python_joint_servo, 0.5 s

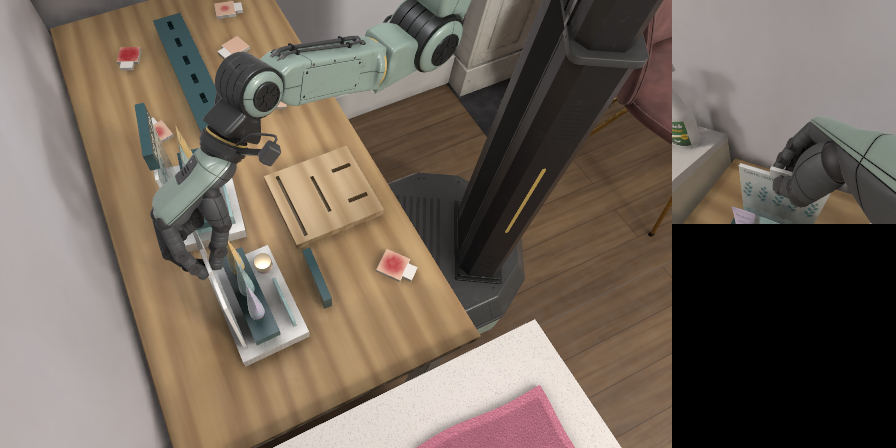R joints -44 13 100 13 -65 24, 467 493 234, -18 46 -87, 88 47 7, 1, tips 19 45 148, 30 65 150, 8 65 150, -13 52 67. Torso joints 796. Base. Camera 249 795 934, 5 -48 -88, -100 -10 0
arm.servo_j([-0.765, 0.218, 1.741, 0.223, -1.131, 0.421])
arm.gripper.move(0.001)
arm.move_thumb(0.019, 0.045, 0.148)
arm.move_index(0.030, 0.065, 0.150)
arm.move_middle(0.008, 0.065, 0.150)
arm.move_ring(-0.013, 0.052, 0.067)
torso.move(0.796)
base.move(0.000, 0.000, 0.000)

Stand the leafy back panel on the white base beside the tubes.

arm.servo_j([-0.763, 0.218, 1.721, 0.230, -1.118, 0.418])
arm.gripper.move(0.000)
arm.move_thumb(0.019, 0.044, 0.148)
